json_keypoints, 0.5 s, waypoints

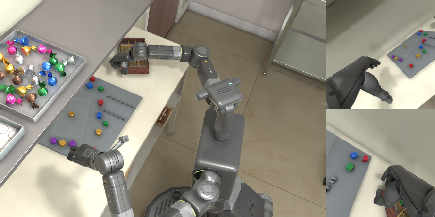R 584 -416 74, 0 0 -100, 94 -33 0, 17, tips 17 25 107, 17 69 108, 6 43 74, -10 40 66, -21 39 59. L 495 239 267, 6 -17 -98, -94 33 -11, 96, tips 15 12 123, 21 -106 124, 4 -106 125, -13 -107 122, -28 -104 102. Base. Camera 217 907 1495, 5 -63 -77, -96 -24 13
{"right": {"points": [583.6, -415.2, 194.3, 566.7, -409.5, 74.2, 601.2, -421.6, 74.4], "thumb": [16.9, 24.7, 106.7], "index": [16.9, 69.2, 107.9], "middle": [6.5, 43.3, 73.7], "ring": [-10.2, 40.5, 65.7], "little": [-21.2, 39.1, 59.5]}, "left": {"points": [488.2, 259.5, 385.2, 440.8, 257.8, 260.6, 549.5, 219.5, 273.8], "thumb": [15.1, 12.0, 123.1], "index": [21.1, -105.7, 124.2], "middle": [4.0, -106.2, 125.3], "ring": [-12.5, -106.9, 121.5], "little": [-28.1, -104.4, 102.2]}, "base": [0.0, 0.0, 0.000]}

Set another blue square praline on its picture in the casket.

{"right": {"points": [590.3, -211.5, 192.0, 571.9, -210.9, 72.0, 608.6, -211.8, 71.9], "index": [16.8, 69.3, 107.9], "middle": [6.5, 43.1, 73.5], "ring": [-10.3, 40.4, 65.4], "little": [-20.9, 39.3, 60.1]}, "left": {"points": [488.1, 260.1, 384.7, 440.7, 258.4, 260.2, 549.4, 220.1, 273.4]}, "base": [0.2, 0.0, 0.000]}
